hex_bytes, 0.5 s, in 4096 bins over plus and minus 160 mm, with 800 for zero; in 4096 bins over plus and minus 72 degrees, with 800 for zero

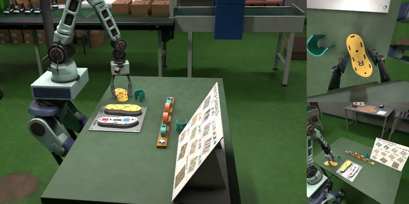R -194 773 1725, 0 100 0, -98 0 -19, 74. Base. Camera 1616, -1 43 90, 100 3 0

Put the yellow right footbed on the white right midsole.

800800800800800800AE8800800800
